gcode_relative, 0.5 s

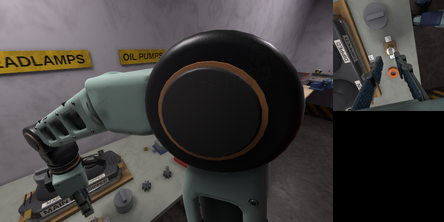R 311 289 140, 1 -1 -100, -93 -36 -1, 32. Base. Camera 8 110 593, 86 -25 -44, -28 -96 0

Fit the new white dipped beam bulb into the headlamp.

G91 G1 X-1.7 Y3.6 Z-13.8 A0.1 B0.1 C0.0 S32.0
